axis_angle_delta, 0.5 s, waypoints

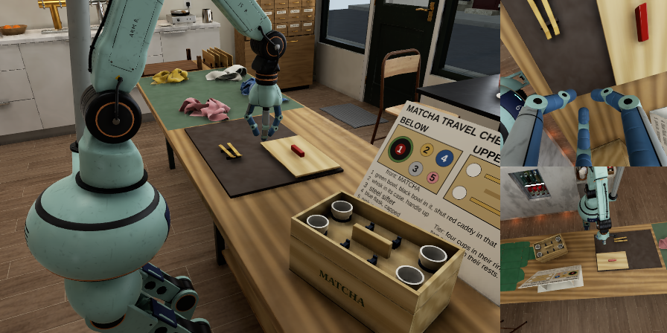R 371 40 155, -4 3 -100, 63 -78 -5, 27, tips 0 -21 147, 19 11 146, -19 11 146. Base. Camera -55 -878 583, 34 82 -47, 92 -39 -2

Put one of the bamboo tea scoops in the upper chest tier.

position: -1.4 14.3 -1.4; rotation: 0.00 -0.03 1.00 37.9; gripper: 2.7; thumb: 0.0 0.0 0.0; index: 0.0 0.0 0.0; middle: 0.0 0.0 0.0
